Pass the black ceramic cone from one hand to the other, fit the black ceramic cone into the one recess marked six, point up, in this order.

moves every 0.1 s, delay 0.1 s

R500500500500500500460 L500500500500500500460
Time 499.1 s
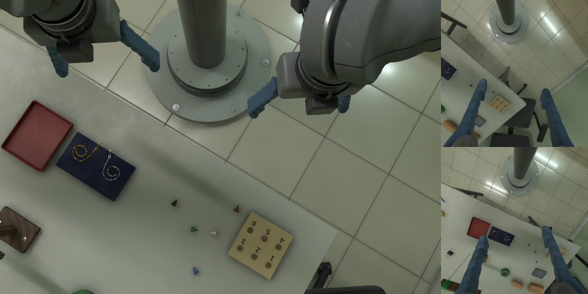C581 R457647302500600500600500506124e376601312 L530654288500600500600500506124e603607324

R502501494500502500460 L503504498500497501460
R504504485500505500460 L508509495499493502460
R508509473500508500500 L512515491498487504500
R510515464500510500460 L514517490497482506500
R512520457500510500460 L514517489497479508460
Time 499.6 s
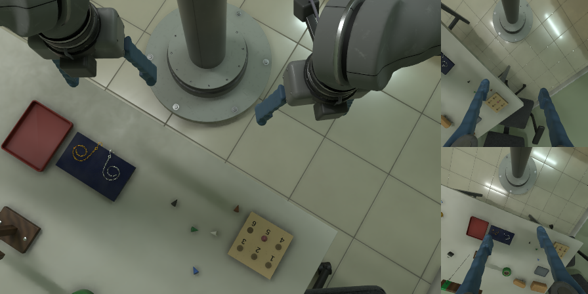C581 R459648297500600500600500500089e378601311 L532657286497600499599503515103e605610326

R513525453499510500460 L514517490498477509460
R514530452499510500460e521518488 L514517489498477509460
R514534453499510500467 L515518489499477509467
R513537455499510500500 L514518489499477509500
R513538456499510500500 L515518489500477509500e512527520
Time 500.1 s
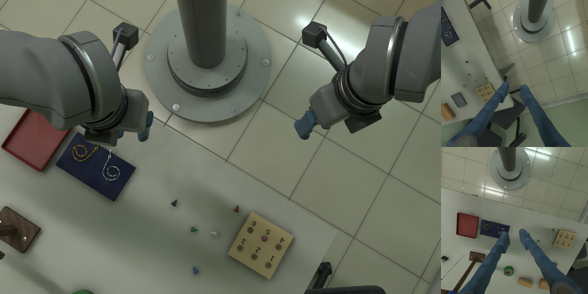C581 R464660277500600501599500485022e386607306 L538664282486599494587516546026e612620333

R512540457499510500500 L514517490500477510500
R512542459499510499500 L514517490501478510500
R511544461499510499500 L514517490501478510500
R510546464498510500500 L514517489502478510500
R509548468499510500500e525530496 L514517489502478510500
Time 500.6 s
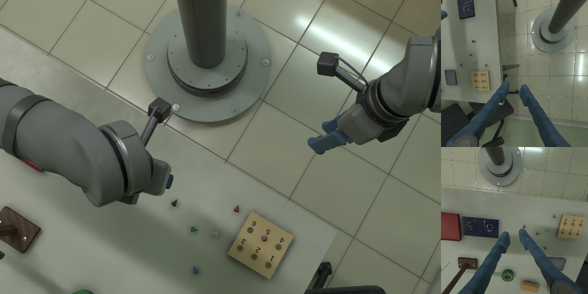C581 R469677260500600501596500471022e396616302 L544671277475596488564526572026e616631342

R509548472499510500500e524531498 L514516490503478511500
R507546477499511500500e521531500 L511513492502481510500
R505543482498511500500 L508509494502486508500
R504536488498510500500 L504505497501491504500
R502530492499510500500
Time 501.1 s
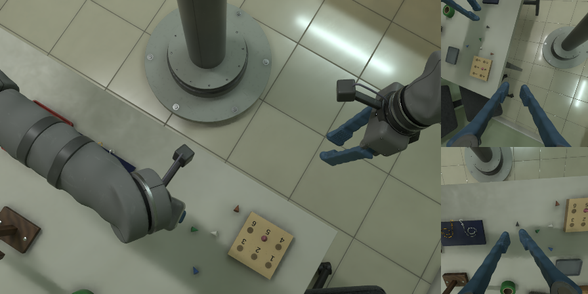C581 R472697249500600501590501456022e407627301 L549677274465592484538530588026e619638349

R502521496499510499500 L500501500
R501514498499509499500
R501507500499507500500
R500503500
hold
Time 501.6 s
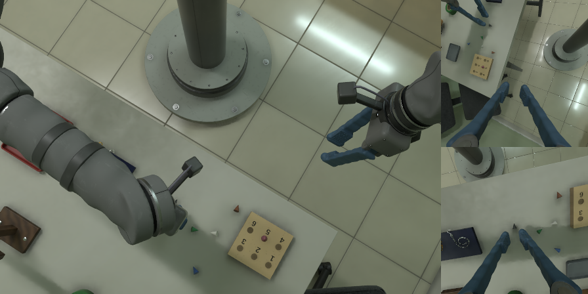C581 R473704248500600500584500445022e409633302 L549677274465592483536530589026e619639350

hold
R500506500500500499495
R501513499
R500518499500501499500
R501518499
R500515500
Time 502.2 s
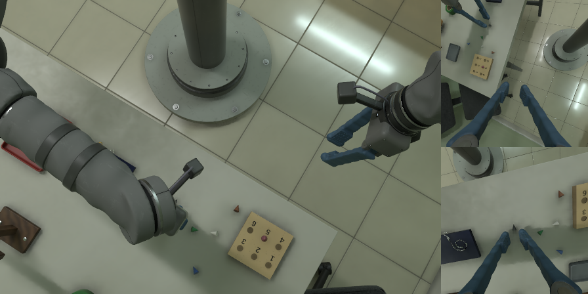C581 R473708248501600500583500444022e410635303 L549677274465592483536530589026e619639350

R501511500
R500508500
R500505500
hold
R500503500500500500492
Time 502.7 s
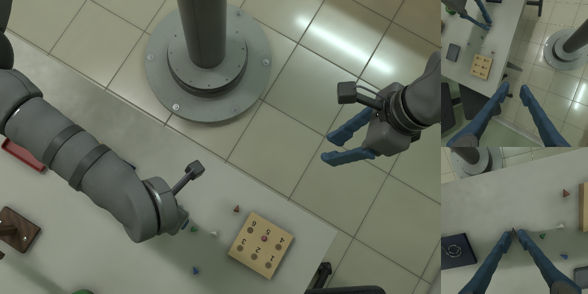C581 R473712248501600500583499444017e411637303 L549677274465592483536530589026e619639350

hold
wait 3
R500503500
hold
R500503500500500500497
hold
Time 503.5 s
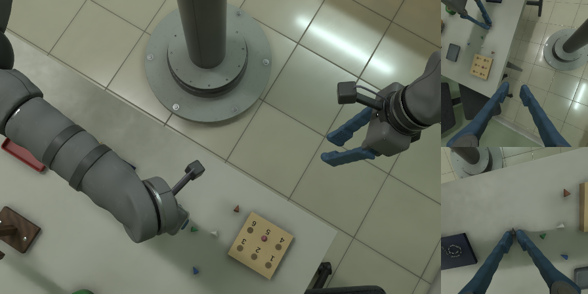C581 R473712248500600500583500444011e411637303 L549677274465592483536530589026e619639350

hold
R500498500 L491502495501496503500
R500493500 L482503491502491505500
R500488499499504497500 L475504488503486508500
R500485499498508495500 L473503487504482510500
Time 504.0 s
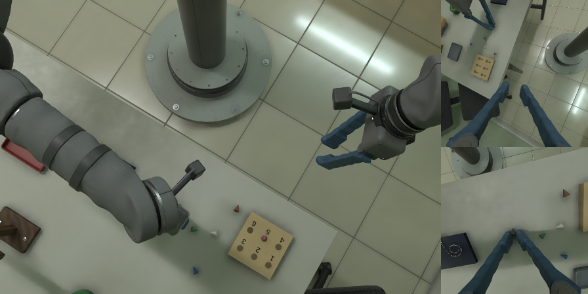C581 R473711248500600500583500444010e411637303 L546678272463591482530529591026e618640349

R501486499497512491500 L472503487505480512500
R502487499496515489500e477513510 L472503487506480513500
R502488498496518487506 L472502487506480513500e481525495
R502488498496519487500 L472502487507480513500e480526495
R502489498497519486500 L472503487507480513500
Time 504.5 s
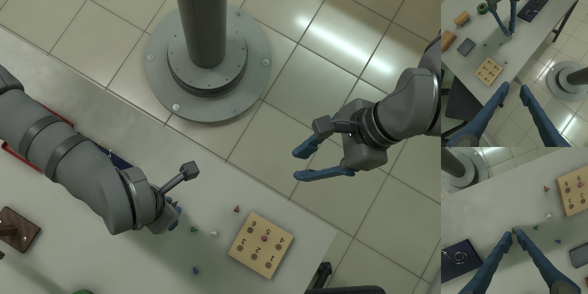C581 R474705247514599494569486429011e403640306 L534679266454586478498524597026e611648346

R501490498498518486500 L473503486508480513500
R501491498498518485500 L473503486508481513500
R502491497499518485500 L472503487508482514500
R501492497499518484500 L472502487508482514500
R501492497500517484500 L473503487509482514500
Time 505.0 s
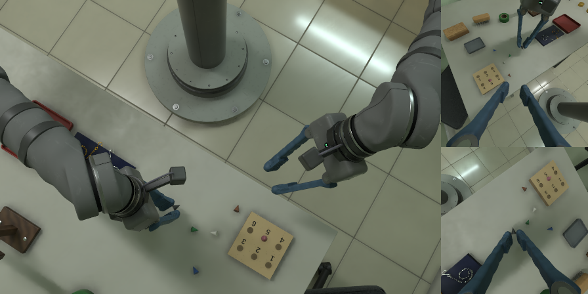C581 R474701246531594485543472414010e394647312 L522680261444579474467508594026e602658343

R501494497501517484500 L473503486510482514500
R502494497501516484500 L472503487510483514500e471524499
R502495497502516484500 L472503487510483515500
R502495497502516483500 L472503487510483515500
R501496496503516483500e496526522 L473504487511484515500
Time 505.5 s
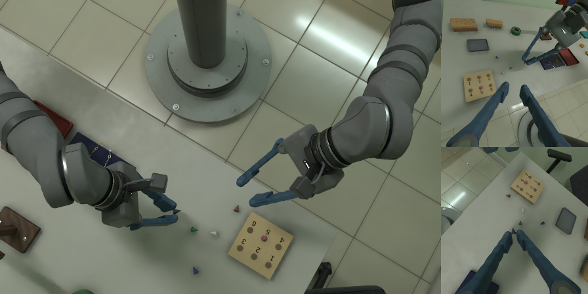C581 R475698245547585477513467407010e388656320 L510682255436570470445486582026e591668342

R501497496504515482500 L473504487512484515500
R501497496504514482500 L473503486512485515500
R502497497504514482500 L473504487512485515500
R502497498505514482500 L473504487512486515500
R501497499506513482500 L473505487512486515500
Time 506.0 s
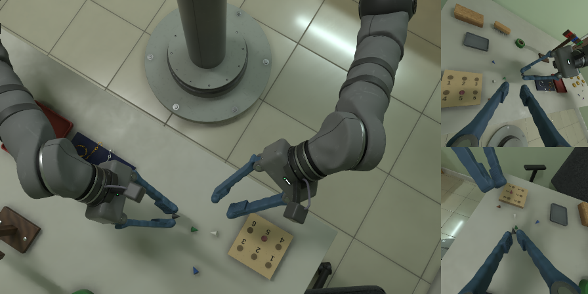C581 R475697243562573470485473405010e387666329 L499683249428561466435459564026e578675342

R501498499506513481500 L473505487513486516500
R501498499506512481500 L473506488513487516500e463515504
R501498499507512481500 L476505489514487516500e464513505
R501498499507511481500 L480506491514488515500e467512506
R500499499506508485500 L486504493511491513500
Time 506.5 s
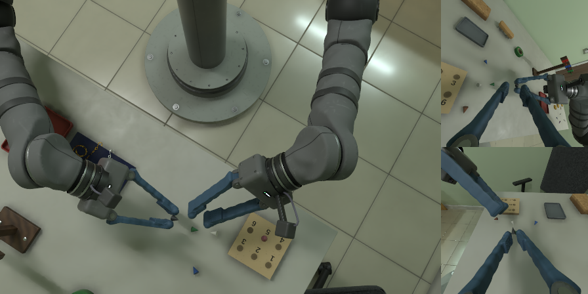C581 R476695243574557464462490408010e389675338 L488685244422551463437433540026e563681343

R500500500504506489500 L492503495508493509500
R500499500502503494500 L496502498504496505500
R500499500501502497500
hold
hold
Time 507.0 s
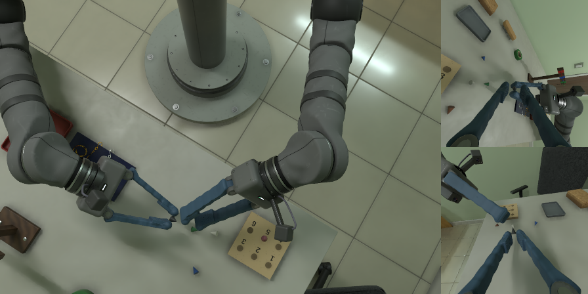C581 R476695243578549461455500411010e391680343 L485686243420546461442424529026e556684345

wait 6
L493503497500500500487
L487506495499500500500
L481508494
L482508494
L485507494499499499500
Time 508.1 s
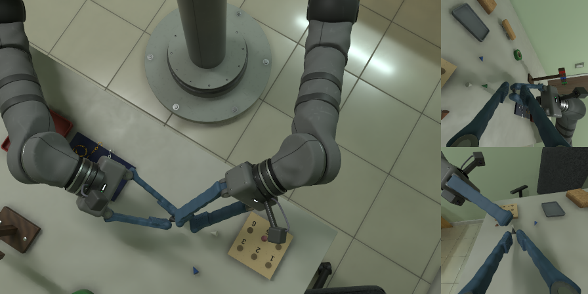C581 R476695243578549461455500411010e391680343 L482688241420545461442424529026e554683344

L489506495
L492504497
L496503498
hold
L499501499
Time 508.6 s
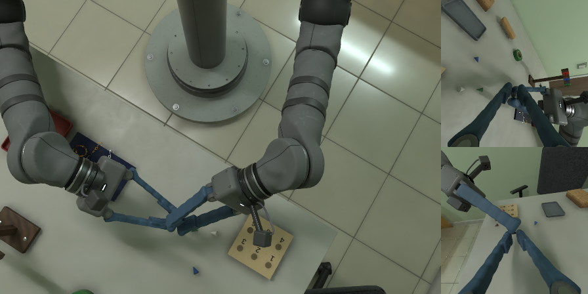C581 R476695243578549461455500411010e391680343 L477690240421546460442424530013e550683343

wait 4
L500500501
hold
L500500501500500500494
hold
hold
hold
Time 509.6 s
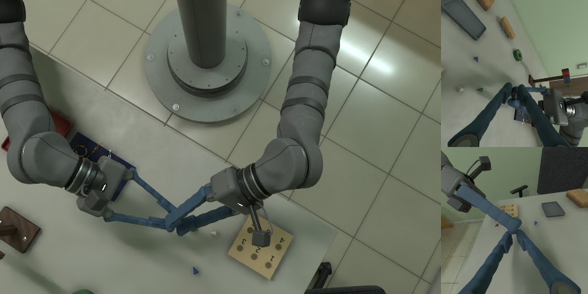C581 R476695243578549461455500411010e391680343 L477690240421546460441425530013e550683343

hold
hold
hold
hold
R500500500500500500514
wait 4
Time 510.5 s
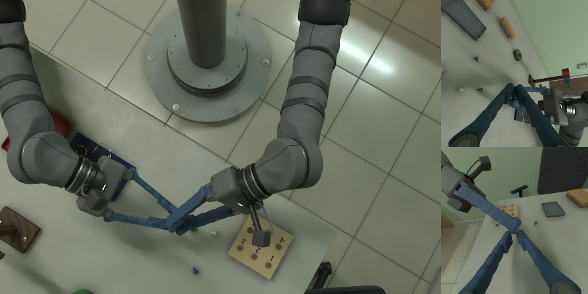C581 R476695243578549461455500411019e391680343 L477690240421546460441425530005e550683343

hold
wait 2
R495502503
R489504506
R481504509 L503500499499501499500
R478503511e486502514 L507500497497501496500
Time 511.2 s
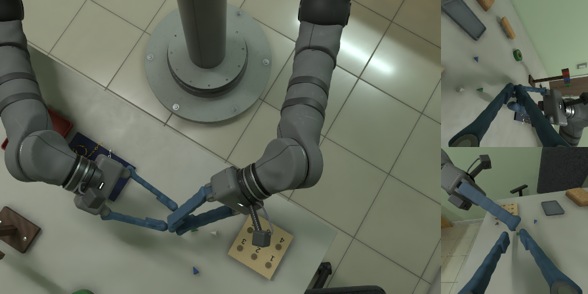C581 R474696244578549461455500411025e390680344 L477690240421546460441425530005e550683343

R476502512e485501516 L516499495493503492500
R476500513e484500516 L524498494490504488500
R475498513e482498515 L535496493487505485500
R476497512 L542495493486506483500
R479497511 L547497494486507482500e536489496
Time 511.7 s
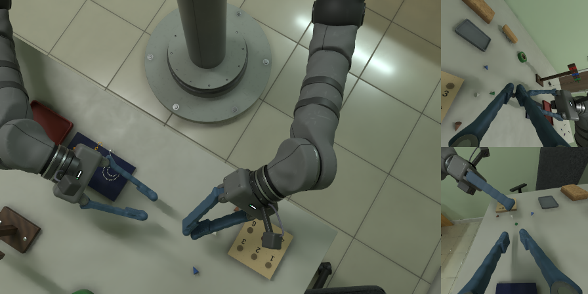C581 R463696249578549460455500411025e383680350 L486690237426552457433438541005e557681341

R484497508 L549500495487508482500e536489497
R490498505 L548505495487508482500
L546511496487508481500
L538518497488509481500
L530522498488509481500
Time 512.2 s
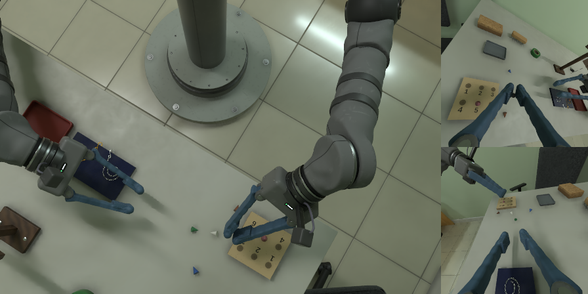C581 R458695252578549461455500411025e378679354 L506691235436562454426468559005e572677341

L519524498489510481500
L511521499490509481500
L505515499492508485500
L502510500494506489500
L501505500497503494500
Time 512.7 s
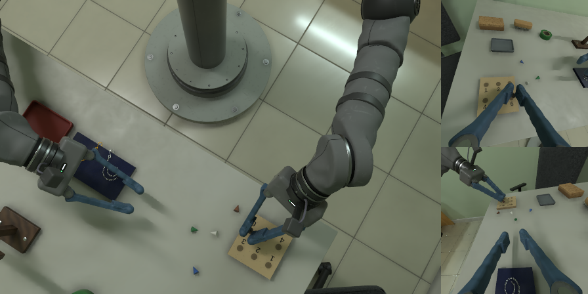C581 R458695252578549461455500411025e378679354 L512700235447570452430496571005e579674341

hold
hold
L500500500
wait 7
L500505500
L500509500
L499512500
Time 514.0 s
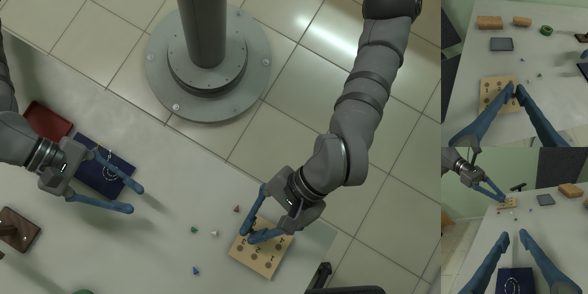C581 R458695252578549461455500411025e378679354 L513701235449571451431500572005e579674341

L499512500
L500510500
L500507500
hold
L500501500
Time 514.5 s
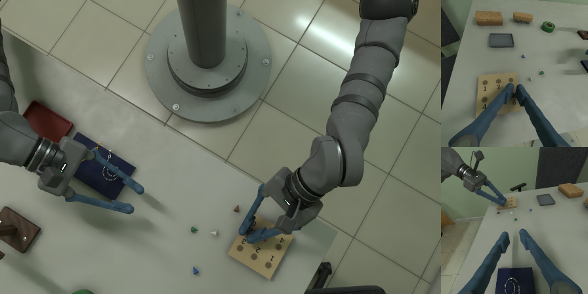C581 R458695252578549461455500411025e378679354 L512705235449571451431500572005e578675342

hold
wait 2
L500501500
L500502500
hold
L500502501
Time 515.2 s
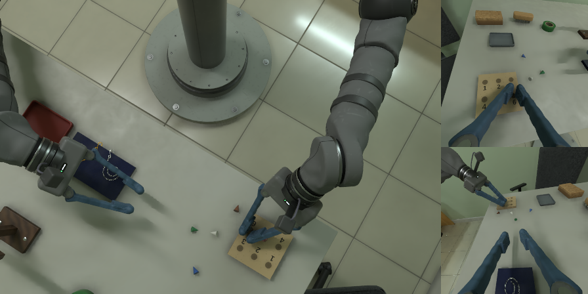C581 R458695252578549461455500411025e378679354 L512706235449571451431500572005e578675342

L500502500
hold
L500501500
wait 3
L500499500500500500505
hold
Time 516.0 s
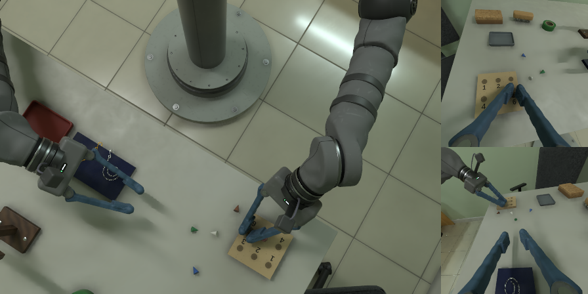C581 R458695252578549461455500411025e378679354 L512707235449571451431500572005e578675342

hold
hold
hold
L501496500
L501490501500500500529
L504481503
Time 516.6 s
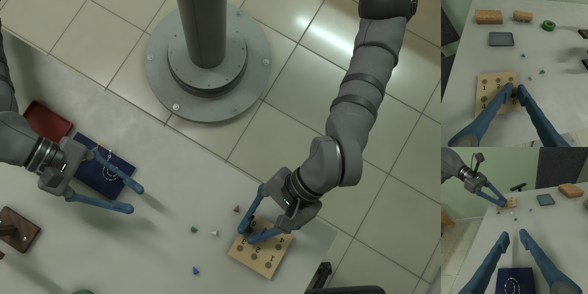C581 R458695252578549461455500411025e378679354 L512706235449571451431500572011e578675342

L507473507
L511468511
L515467515
L518468517
L520470518
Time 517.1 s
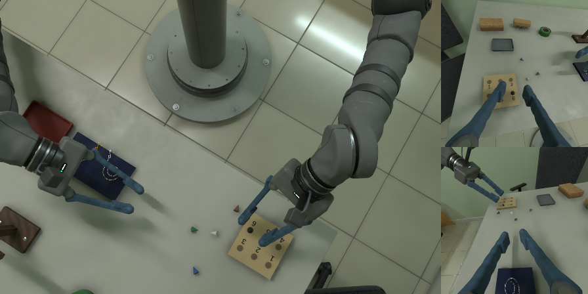C581 R458695252578549461455500411025e378679354 L516695238449571451431500572040e584672342

L519475518
L516482515
L510490510
hold
hold
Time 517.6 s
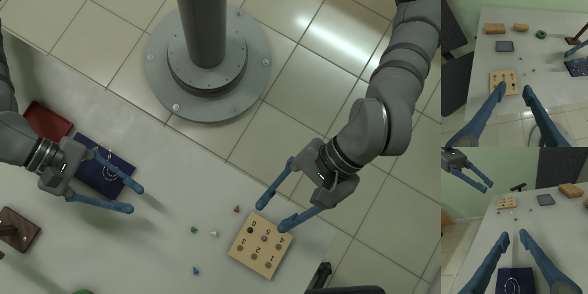C581 R458695252578549461455500411025e378679354 L523686245449571451431500572040e593669346

hold
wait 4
L500499500
hold
hold
L500500500
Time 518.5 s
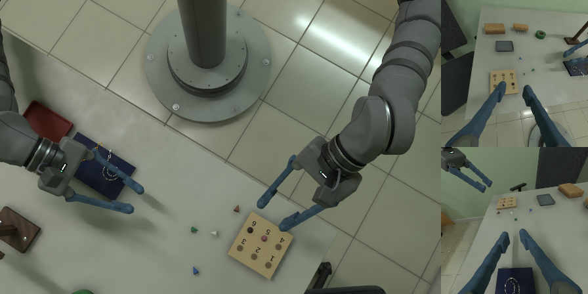C581 R458695252578549461455500411025e378679354 L523685245449571451431500572040e594669346

hold
hold
hold
hold
hold
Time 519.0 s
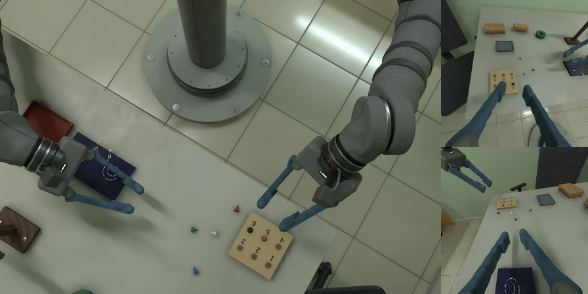C581 R458695252578549461455500411025e378679354 L523685245449571451431500572040e594668346

done
